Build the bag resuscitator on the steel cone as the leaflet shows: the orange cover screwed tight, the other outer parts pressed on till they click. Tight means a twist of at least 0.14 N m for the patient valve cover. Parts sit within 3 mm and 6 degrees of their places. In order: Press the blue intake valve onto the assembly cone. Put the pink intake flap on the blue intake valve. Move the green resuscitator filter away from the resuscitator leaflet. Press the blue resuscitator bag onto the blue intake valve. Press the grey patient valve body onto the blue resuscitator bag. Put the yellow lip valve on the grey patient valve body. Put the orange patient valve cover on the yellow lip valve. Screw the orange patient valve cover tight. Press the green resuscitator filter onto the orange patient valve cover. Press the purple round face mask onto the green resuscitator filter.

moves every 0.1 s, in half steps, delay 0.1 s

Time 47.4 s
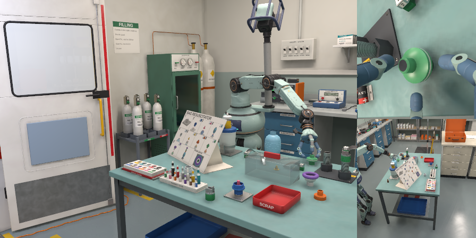C510 R678625657484567428514574566063t500460647i534520647m466520647e655535768

R498516483
hold
hold
Rt500506500i495497500m505497500
hold
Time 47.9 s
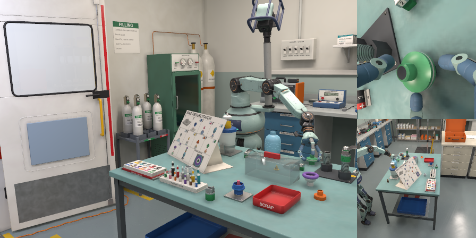C510 R677628654484567427514574565063t500461647i534520647m466520647e655543767

Rt500506500m505497500
Rt500506500i495497500m505497500
Rt500506500i495497500m505497500
Rt500501500i495497500m506497500
Rt500504498i495497498m505497498
Rt500510496i489494495m511494495
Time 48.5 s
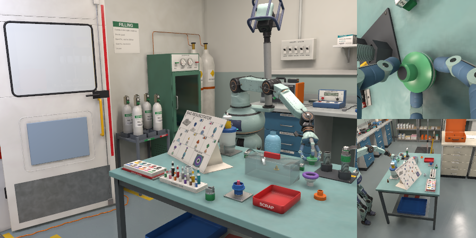C510 R677628654484567427514574565049t500468648i528516648m472516648e655543767

R499500498t500516494i483491492m517491492
Ri483490493m517490493
Rm517490493
hold
hold
